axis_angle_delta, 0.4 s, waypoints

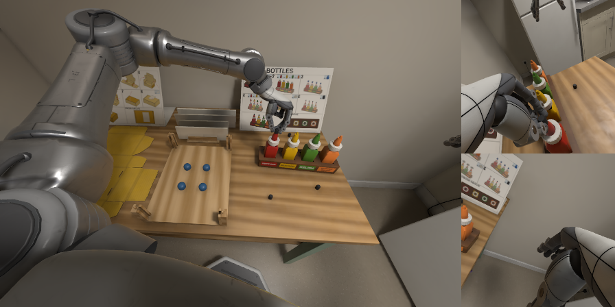R 538 -439 247, 0 0 -100, 100 0 0, 104, tips 9 -10 133, 25 112 135, 6 113 135, -11 113 131. L 595 14 175, -19 -8 -98, -36 93 0, 0, tips 17 -41 133, 27 -63 136, 7 -50 133, -11 -47 60. Base. Camera 128 24 534, 62 22 -75, 33 -94 0

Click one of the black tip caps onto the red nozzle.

right position: 0.0 0.0 0.0; rotation: 0.66 0.74 -0.08 0.1; middle: 0.0 0.0 0.0
left position: 0.0 0.0 -0.5; rotation: 0.83 0.54 -0.16 0.3; thumb: -0.1 -0.5 -0.2; index: -0.2 0.5 -0.2; middle: 0.0 -0.1 0.0; ring: 0.0 0.0 0.0
base: 0.0 0.0 0.0
